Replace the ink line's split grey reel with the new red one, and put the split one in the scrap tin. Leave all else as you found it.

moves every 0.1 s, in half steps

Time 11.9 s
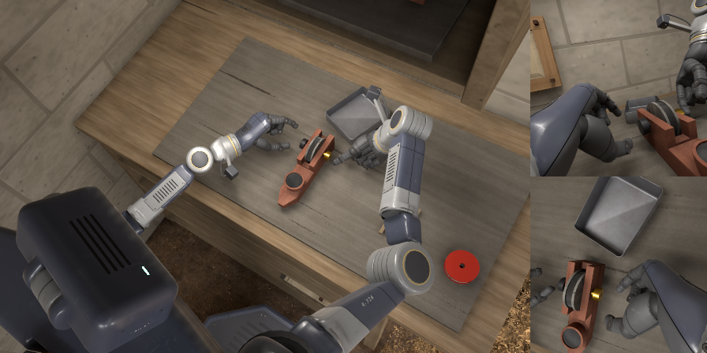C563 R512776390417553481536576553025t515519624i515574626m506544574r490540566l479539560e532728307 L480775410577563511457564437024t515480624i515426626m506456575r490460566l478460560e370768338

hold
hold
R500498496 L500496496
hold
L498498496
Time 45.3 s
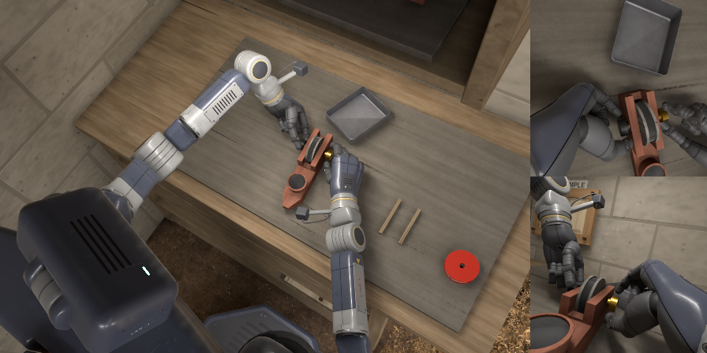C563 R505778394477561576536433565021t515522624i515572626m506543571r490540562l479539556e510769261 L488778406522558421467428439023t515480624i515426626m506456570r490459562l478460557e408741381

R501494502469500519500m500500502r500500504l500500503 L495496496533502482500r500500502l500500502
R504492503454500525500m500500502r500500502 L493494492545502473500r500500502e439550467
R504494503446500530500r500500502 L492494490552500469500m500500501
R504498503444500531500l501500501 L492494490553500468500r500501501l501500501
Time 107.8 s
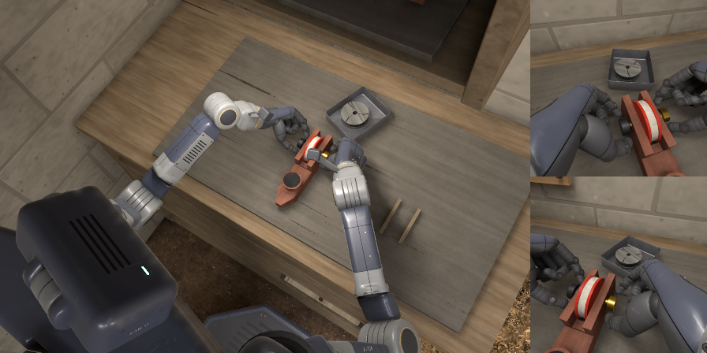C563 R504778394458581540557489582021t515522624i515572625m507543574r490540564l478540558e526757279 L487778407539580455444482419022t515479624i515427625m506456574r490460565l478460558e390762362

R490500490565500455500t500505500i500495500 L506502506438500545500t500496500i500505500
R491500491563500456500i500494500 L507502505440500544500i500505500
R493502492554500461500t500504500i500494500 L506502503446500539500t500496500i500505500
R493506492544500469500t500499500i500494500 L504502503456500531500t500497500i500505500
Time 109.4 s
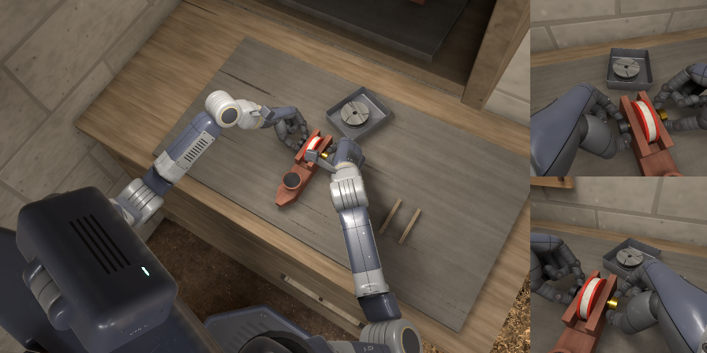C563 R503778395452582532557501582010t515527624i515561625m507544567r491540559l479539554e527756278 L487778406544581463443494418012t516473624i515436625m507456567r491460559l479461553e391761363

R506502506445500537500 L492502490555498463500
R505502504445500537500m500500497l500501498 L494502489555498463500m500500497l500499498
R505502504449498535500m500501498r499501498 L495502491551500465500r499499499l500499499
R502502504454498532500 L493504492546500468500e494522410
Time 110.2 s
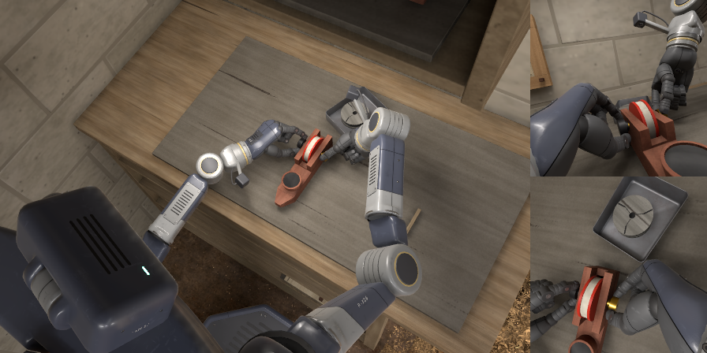C563 R504778395419556484539572557011t515527624i515561626m507545563r490543556l478541551e527734308 L486778405579561512458567439013t515473624i515436625m507455563r490458556l478458551e388774324

R499500498491500505500t500499500i500501500m500499501r500499500l500499500 Lt500501500i500499500m500501501l500501501
Rt500498500i500502500 Lt500502500i500498500
Rt500497500i500502500 Lt500503500i500497500
R501500497502500499500t500496500i500503500 Lt500504500i500496500
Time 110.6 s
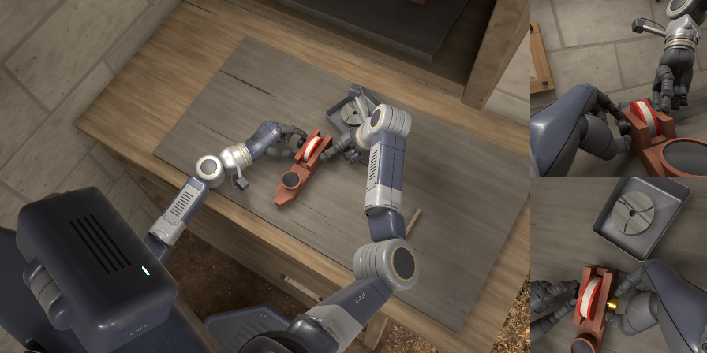C563 R503778395419555483538574556015t515525624i515565626m507544564r490542556l478540551e526732310 L486778405579560514459568440017t515476624i515433626m507456564r490459556l478459552e389774322

Rt500495500i500509499m500500502r500498503l501499502 Lt500505500i500493500m500500504r500501504l500500502
Rt500498500m500497504r500499506l501499505 Lt500503500i500495500m500500506l501501503
Ri500505500m499499507r500499505 Lm500501507r500501507l501502504
R498498496502500499500m499500506 L501498497498502501500m499500506l501501505
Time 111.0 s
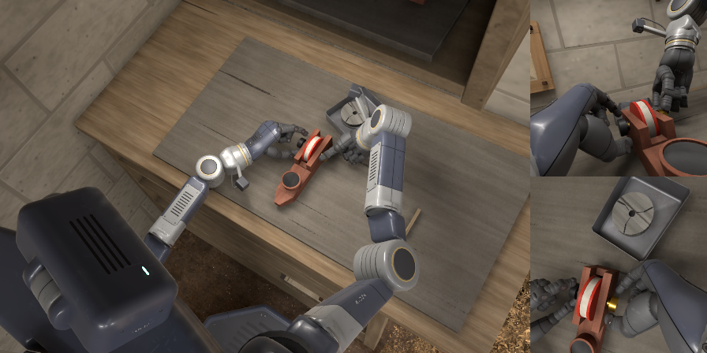C563 R504778395419556483538573556021t515522624i515573625m506543569r490540561l479539556e526732310 L486778405579560513459568440023t515480624i515427626m507457571r490460562l478461555e389774322

R500498496511500492500m500501506r500500502l500500502 L502498499489502508500r500500504
R499496494524502482500i500499500m500500502r500500502e527524458 L500496500477502517500l500500503
R498494492533502477500m500500502r500500502l500500502 L501494502469502522500m500500501r500500502e494494551
R495494491539500472500r500500502 L502494504461500528500m500500501
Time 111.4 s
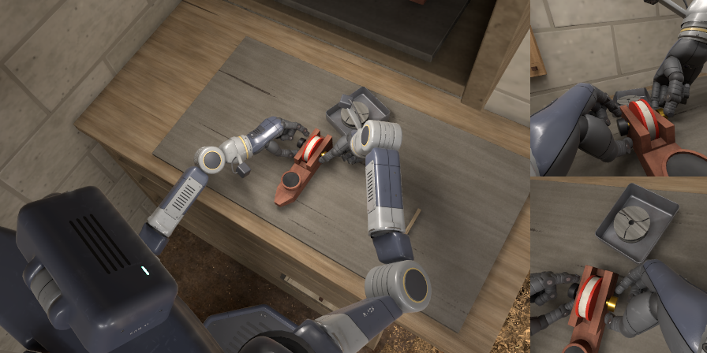C563 R504778395428569496548555569021t515522624i515572626m506543573r490540564l478539558e531737301 L487778405570571499449549429023t515480624i515427626m506457573r490460566l478461559e387774329

R495494491544500469500r500500502l500500502 L502494508454500532500e502482590
R495496491551502465500r500500502 L501496511448500538500
R492496490559502458500l501500501 L505498509441500542500
R489496488563500456500 L504500511438500545500
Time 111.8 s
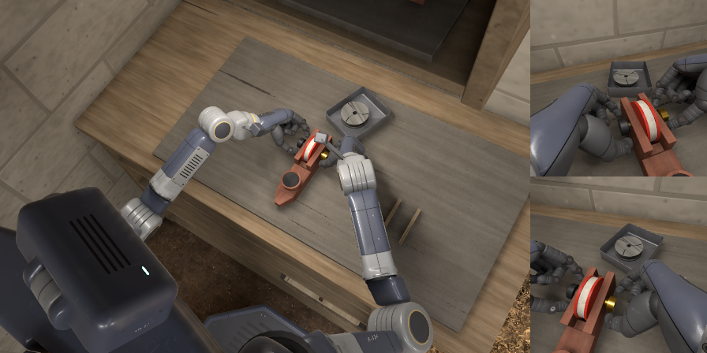C563 R504778394450582528558507581021t515522624i515572626m506543574r490540566l479539559e531750285 L487778406547582467441501419023t515480624i515427626m506457574r490460566l478461559e389767352

R489496488565500455500i500499500 L505500509436500546500i500502499
R490498490564502454500t500505500i500495500 L506500506436500546500t500496500i500506499
R491500491562502455500 L506502506438500545500
R492502493557500459500i500495500 L506502506445500542500t500496500
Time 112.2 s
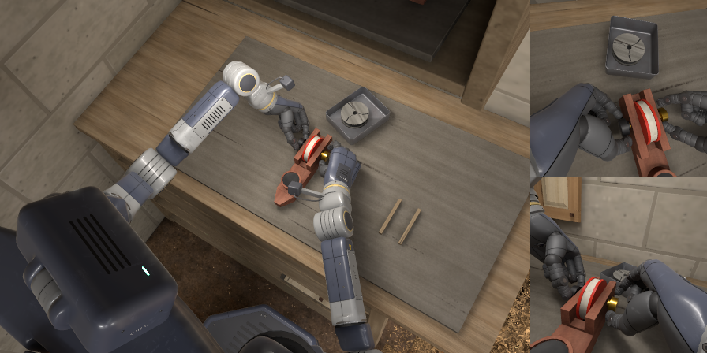C563 R503777394477571566551451571015t515526624i516568626m506543574r490540566l479539559e513767266 L487778407520568430451445433017t515477624i515432625m506457574r490460566l478461559e401749375

R494504494547500465500t500504500i500494500 L504502503455500534500t500496500i500503500
R496508493530500476500t500499500 L501502502470500524500
R497510495512500489500i500494500 L500502500t500496500
Ri500494500 Lt500496500i499498500
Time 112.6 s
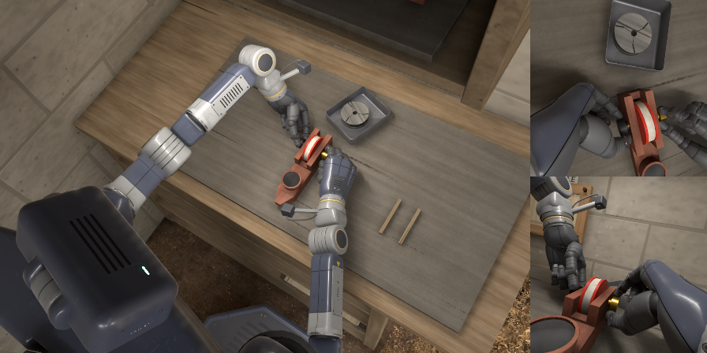C563 R502778394486560579543432560013t515525624i515563626m506543574r490540566l479539559e494773261 L488778407511556418460427445014t515473624i516433625m506457574r490460566l478461559e413738382

Rt500504499i500496498 Lt501500500i500499500
R501500497492500507500t501511498i501491497m500500498r500500498l500500498 L496500497509500495500t500495499i500505499m500500499r500499499
R503498501479500516500t501515497i502487495m500500497r500500497 L495498496522500486500t501490497i502511497m500500497r500500497l501500497e460530490
R506496503466500525500i502486495m500500497l501500497 L495498496534500475500t501487497i502513497
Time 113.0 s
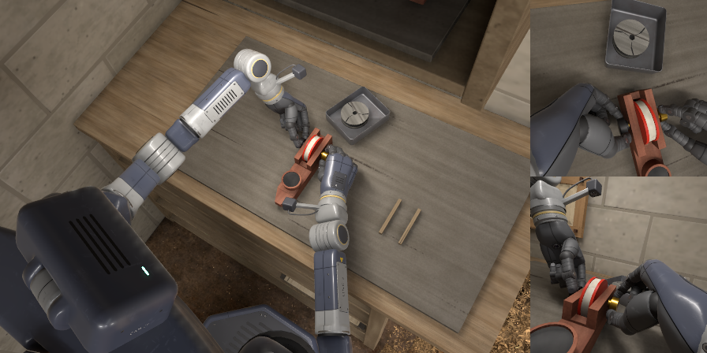C563 R502777394483565574546439564010t515528624i515561625m506543572r490540564l479539558e500772262 L487778407514562423456434439012t516472624i516434625m506457573r490460565l478461559e409741380

R506498503454500532500t501514496i502486495m500500497r500500497 L493496492543500467500m500500497r500500497
R505500504447500536500i502487496m500500497r500500497l501500498 L495496491550500463500t500487496m500500497r500500497l501499498
R506502506445500537500m500500497r500500497l500500498e604424573 L495496491554500461500m500500497l501499498
R506502506446500539500m500500497r500500497l500500498e583422576 L492498490553500459500i501512497m500500497r500500497l500499498
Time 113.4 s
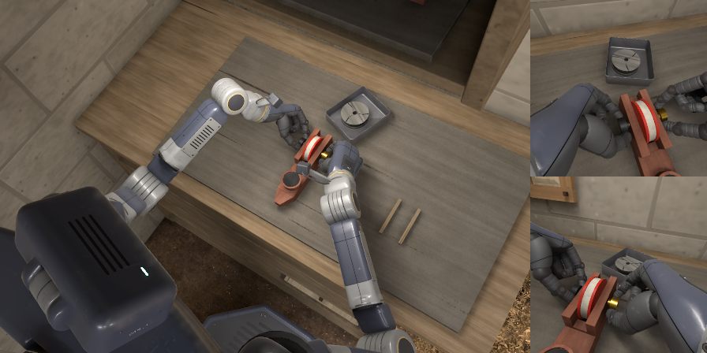C563 R503778395460581543558486580009t516528624i515562625m506544568r490540560l479539555e524759274 L487778406536580453443479421011t517471624i516434625m506457568r490460561l479460555e395757368

R506502506446500539500 L494498489553500459500
R506504506446500539500m500500497r500501497l500501498 L495500491554500461500t499488497m500500497r500499497l500500498
R504506507446500539500 L493500492554500461500
R503506505448500538500m500500497l500501498 L492502490550500463500m500500497r500499498l500499498
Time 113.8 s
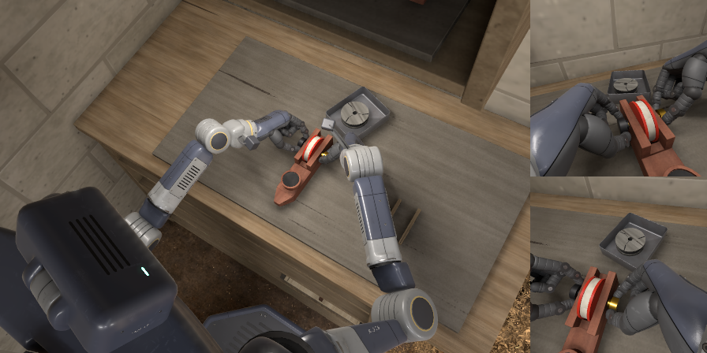C563 R503778395437577510555535576010t516528624i515561625m506544565r491541558l479540553e533744290 L487778406560579485443529423011t516471624i516434625m506456565r490459558l479460553e388770345

R502506504452500533500 L493502492545500466500e492524411
R501506502457500530500m500501498r499501499l500501499 L494502494542500468500e494514430
R501504502463500527500 L494504494539500472500m500499499r500499499l500499499
R498504501467500523500t500511498i502489497 L495504496535500476500t501490497i501510497
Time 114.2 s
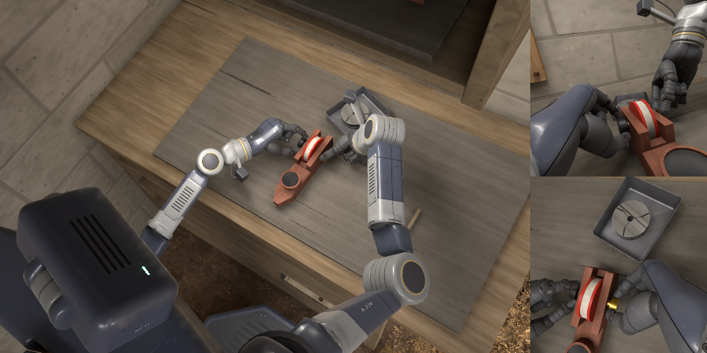C563 R503778395421560488543568559010t516528624i515561625m507545563r490542557l478541551e530735304 L487778405576564507454562437011t515472624i516434625m506456563r490458557l478458551e388774327

R497502499480500513500t500504499i501496499r501500500 L496500497524500485500t500496499i500504499
R497500499492500507500t500499500i500501500m500499501l500499500 Lt500501500i500499500m500501501r500501501l500501501
Rt500498500i499502500 L499498498t500501500i500497500
R498500496504500498500t500497500i499503500r500499500 L501498497498500501500t500502500i500496500
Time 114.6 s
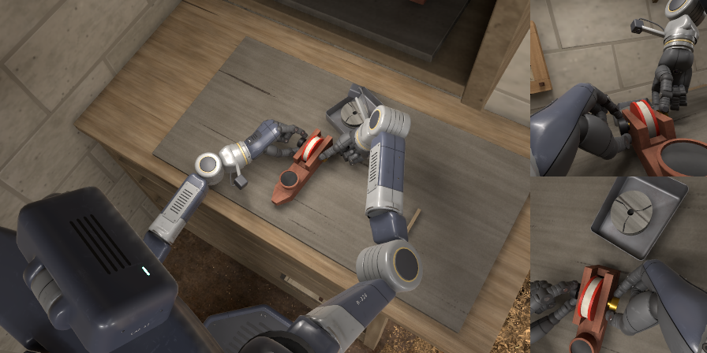C563 R503778395418555485540574555013t515526624i515564626m507544564r491541557l478541551e527732309 L486778406579560512457568441015t516474624i516432625m506457564r490459557l478459552e389774323

R500498496515500490500t500496500i500503500 L502498499489500508500t500503500i500495500
R502496495525500479500t500495500i500508500m500500502r499499502l500500503e524522457 L502496499476502518500t500505500m500500504r500500503l500500502
R499494494534500475500t500497500m500500507r499499506l501499503 L503494501466502525500i500497500m500500506r500500504l500500503e497494552
R495494491543500470500i500504500m500500508l501499506 L503494505457500530500m500500506l501501503
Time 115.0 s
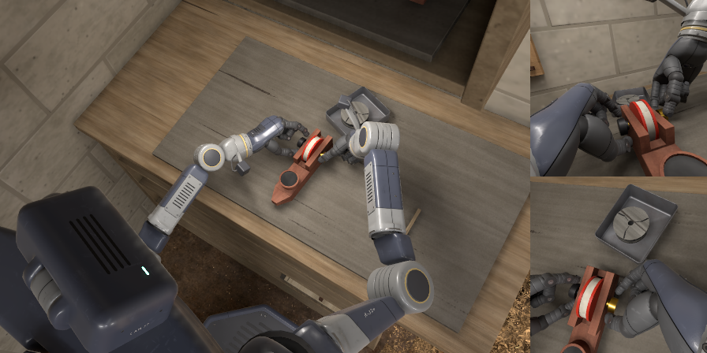C563 R503778395428570498550554568021t515522624i515571626m507543568r490540561l478540554e532737301 L487778405569572497447548430021t515479624i516427625m506457569r490459561l478459554e388774330

R497496490548500467500i500501500m500500506 L504496507452498533500m500500506
R495496491554500461500r500500502l500500504 L501498511447498541500r500500502l500500502
R492496489558500457500m500500502r500500502l500500502e490558419 L503498510440498544500l500500502
R491496487562500455500m500500502r500500502e472566415 L505498509436498546500m500499501r500500502
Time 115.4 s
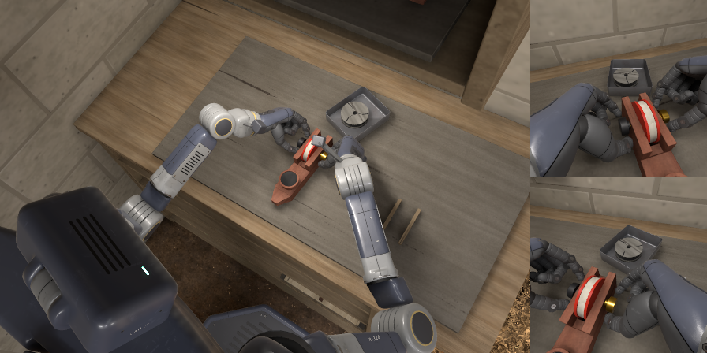C563 R503778394452582531559504581021t515522624i515572626m507543573r490540564l479539559e532749284 L487778407545582465441498419022t515479624i516427625m506457573r490459563l478460557e389766354

R492498489565498455500t500502500i500497500r500501502l500500501 L507500508436500546500t499498500i499501500r500500504l501501503
R491500491565498455500t500505500i500494500 L506500506438500545500t499496500i499504500m500500501
R491500491562500455500 L506502506440500544500
R492502493553502459500t500504500i500494500 L505502504447500541500t500496500i500504500
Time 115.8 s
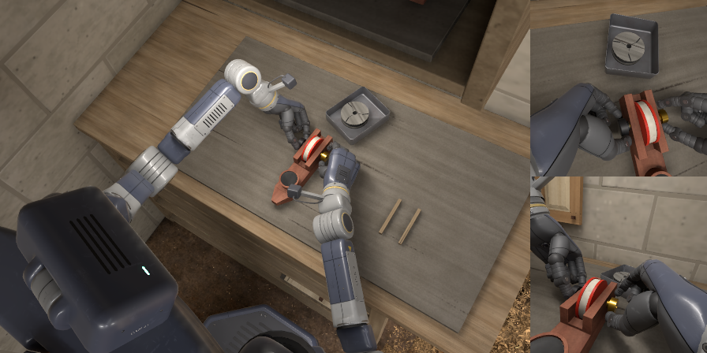C563 R502777394478570568550449570016t515524624i515567626m507543574r490540566l478539560e514767266 L487778407519567428451443434017t515476624i515430625m506457574r490459566l479461560e402748376

R494504494545502466500t500499500i500494500 L504502503457500533500i500505500
R496510493527500478500i500494500 L501504502473500522500t500497500
Ri501494500 L497502499t500497500i500505500
R501504497t500503500i500496499 Lt500497500i500499500
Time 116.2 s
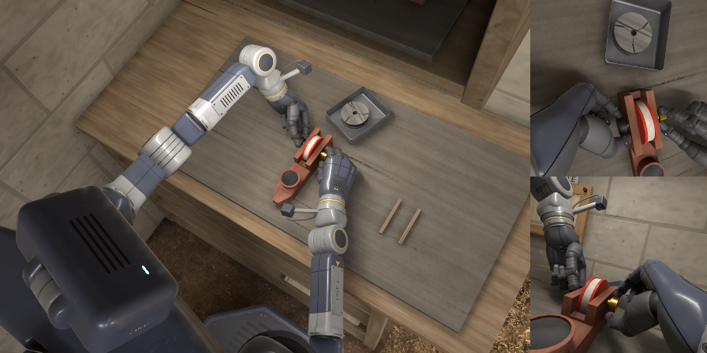C563 R502778394486560579543432560014t515523624i515562626m507543574r490540566l478539560e495773260 L487778407511556418460427445013t515473624i515433626m506457574r490459566l479461560e413738382

Rt500508499i501492498m500500499r500500499l501500499 L498500496504500498500i501505499r500500499
R500498500490500508500t501512497i502488495m500500497r500500497l501500497 L498498496511500492500t501493498i502510497m500500498r500500497l500500498
R503496501477500517500t501514496i503485494 L496498497523500483500t501488497i502516496m500500497
R505496502464500526500m500500497r500500497l501500497 L495496496536500474500m500500497r500500497l501500497
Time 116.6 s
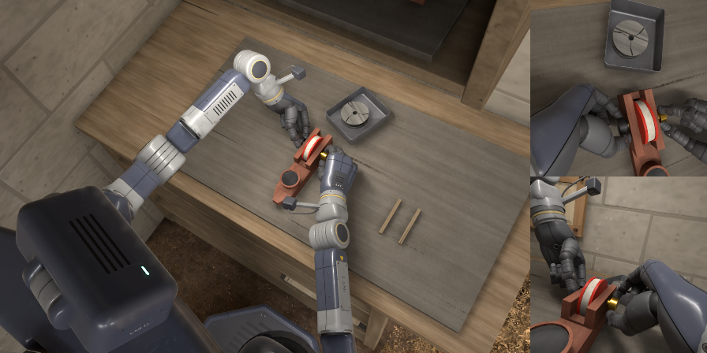C563 R502778394481567571549443567010t515526624i516560625m507543571r490540563l479539557e503771262 L487778407516565425454438437011t516472624i515435625m506457572r491459564l479461558e409742380

R506498503453500535500t501510498i501490497m500500497r500500497l501500498 L493494492547498465500t500487496m500500497r500500497
R505498504448500538500m500500497l500500498e630418570 L492494490552498462500m500500497l501499497
R505500504445500537500t501511497i501488496m500500497r500500497l500500498 L492494490552500462500m500500497r499500497
R506502506443500538500t501512497i502486495m500500497l500500498 L492496490552502462500m500500497l500500498
